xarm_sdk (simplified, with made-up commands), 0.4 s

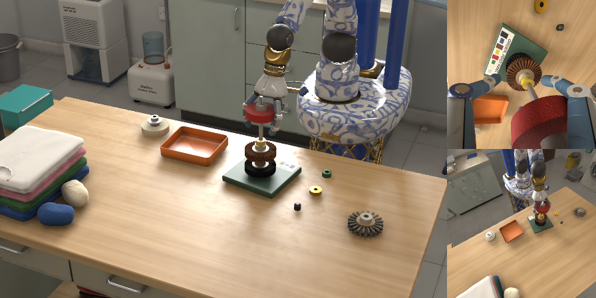R 453 -92 167, 24 -6 -97, 95 -20 25, 76, tips 0 -47 147, 38 24 146, -40 23 146. Base. Camera 2023 522 1105, -77 -37 -52, -42 91 -2
arm.set_servo_cartesian([453.1, -91.8, 167.4, 165.5, 0.5, 77.9])
arm.set_gripper_position(452)
arm.move_thumb(0.0, -47.0, 146.8)
arm.move_index(37.7, 23.6, 146.1)
arm.move_middle(-39.6, 23.2, 146.4)
base.move(0.0, 0.0, 0.0)

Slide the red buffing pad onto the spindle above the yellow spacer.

arm.set_servo_cartesian([452.3, -92.3, 153.7, 165.3, 0.4, 77.9])
arm.set_gripper_position(670)
arm.move_thumb(0.0, -61.9, 146.8)
arm.move_index(56.2, 31.9, 146.5)
arm.move_middle(-55.8, 32.1, 146.3)
base.move(0.1, 0.0, 0.0)
